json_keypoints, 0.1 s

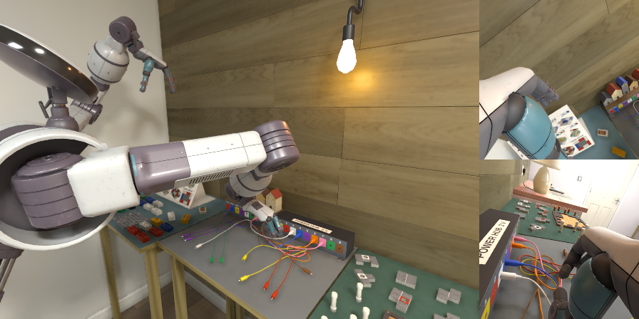R 719 -260 49, 20 -34 -92, -33 -91 26, 7, tips 24 39 133, 26 78 136, 9 54 93. L 543 251 647, 0 0 -100, -100 0 0, 119, tips 21 14 152, 30 -130 154, 6 -130 154. Base. Camera -18 -770 570, 71 67 -22, 69 -73 -2
{"right": {"points": [694.8, -219.9, 159.3, 723.8, -247.9, 45.5, 714.8, -272.5, 52.4], "thumb": [23.8, 38.6, 133.0], "index": [26.1, 78.3, 135.5], "middle": [8.7, 54.0, 92.6]}, "left": {"points": [542.5, 251.2, 767.1, 473.3, 251.1, 646.9, 612.3, 251.1, 647.3], "thumb": [21.5, 13.7, 151.9], "index": [29.9, -129.6, 153.6], "middle": [5.8, -130.1, 154.5]}, "base": [0.0, 0.0, 0.000]}

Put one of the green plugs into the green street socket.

{"right": {"points": [678.4, -194.5, 159.7, 694.2, -229.3, 45.2, 677.0, -248.6, 51.8], "thumb": [23.7, 38.7, 133.0], "middle": [8.7, 54.4, 92.1]}, "left": {"points": [543.1, 251.4, 766.7, 473.8, 251.2, 646.6, 612.8, 251.1, 646.9]}, "base": [0.1, 0.0, 0.000]}
